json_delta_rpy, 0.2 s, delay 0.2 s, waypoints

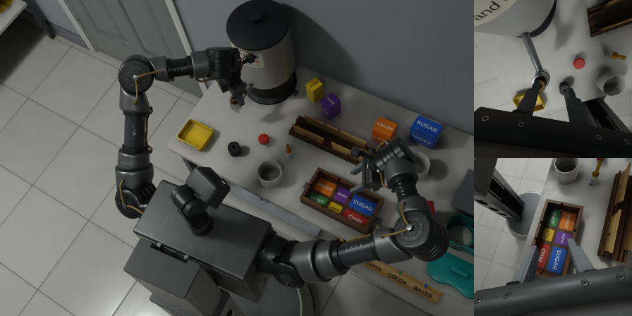R 397 -311 919, -19 50 -85, 93 36 0, 50. L 526 146 954, 0 0 -100, -62 -79 0, 44. Base. Camera -293 -564 2540, 34 34 -88, 44 -88 -17

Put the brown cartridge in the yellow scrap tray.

{"right": {"position": {"x": 0.3, "y": -0.3, "z": 0.0}, "rotation": {"roll": -0.3, "pitch": 0.0, "yaw": -0.5}}, "left": {"position": {"x": 7.3, "y": 25.9, "z": -28.0}, "rotation": {"roll": 0.3, "pitch": 0.1, "yaw": 0.2}}, "base": {"forward": -0.2, "left": 0.0, "turn_left": 0.0}}
